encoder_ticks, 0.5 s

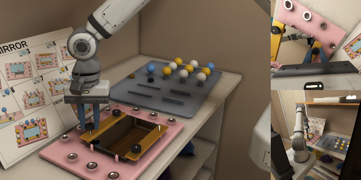R joints -38 44 88 0 47 -88, 539 371 74, 0 0 -100, 82 57 0, 25. Torso joints 510. Base. Camera 59 841 475, 52 -74 -41, -82 -58 0
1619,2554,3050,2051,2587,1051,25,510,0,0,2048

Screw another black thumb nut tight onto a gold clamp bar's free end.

1619,2565,3052,2051,2574,1051,0,510,0,0,2048
